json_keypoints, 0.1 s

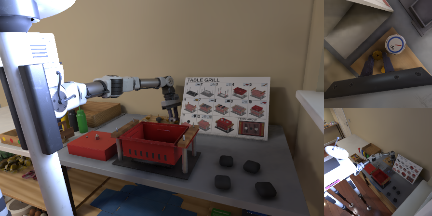R 916 -120 25, -11 -21 -97, -88 47 -1, 26. Base. Camera -120 -548 423, 86 42 -28, 42 -91 -6
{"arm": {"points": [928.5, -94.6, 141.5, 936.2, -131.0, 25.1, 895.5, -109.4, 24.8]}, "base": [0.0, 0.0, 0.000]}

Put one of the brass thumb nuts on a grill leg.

{"arm": {"points": [926.1, -92.9, 172.4, 922.3, -123.2, 55.9, 904.6, -113.8, 55.8]}}
